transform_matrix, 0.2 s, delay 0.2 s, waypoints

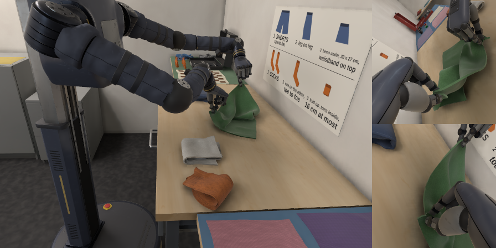R 474 229 193, 3 4 -100, 67 74 6, 0, tips 16 40 125, 16 55 126, 7 44 64, -10 41 57, -22 41 52. L 592 389 274, 18 -24 -95, -10 96 -26, 0, tips 14 -38 125, 16 -54 126, 6 -45 63, -10 -43 56, -22 -42 51. Base. Camera 451 -801 624, -9 89 -45, 99 12 4
right matrix: -0.737 0.675 0.035 0.474 0.676 0.736 0.043 0.229 0.004 0.056 -0.998 0.193; gripper: 0.000; thumb: 0.016 0.040 0.125; index: 0.016 0.055 0.126; middle: 0.007 0.044 0.064; ring: -0.010 0.041 0.057; little: -0.022 0.041 0.052
left matrix: -0.979 -0.101 0.179 0.592 -0.143 0.960 -0.242 0.389 -0.147 -0.262 -0.954 0.274; gripper: 0.000; thumb: 0.014 -0.038 0.125; index: 0.016 -0.054 0.126; middle: 0.006 -0.045 0.063; ring: -0.010 -0.043 0.056; little: -0.022 -0.042 0.051
base: 0.000 0.000 0.000

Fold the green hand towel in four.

right matrix: -0.846 0.528 0.073 0.478 0.533 0.837 0.123 0.200 0.004 0.143 -0.990 0.257; thumb: 0.019 0.071 0.109; index: 0.022 0.024 0.109; middle: 0.007 0.044 0.063; ring: -0.011 0.043 0.056; little: -0.021 0.041 0.052
left matrix: -0.976 -0.089 0.199 0.563 -0.135 0.963 -0.234 0.385 -0.170 -0.255 -0.952 0.306; thumb: 0.019 -0.070 0.109; index: 0.023 -0.020 0.108; middle: 0.006 -0.044 0.063; ring: -0.011 -0.042 0.056; little: -0.021 -0.041 0.052
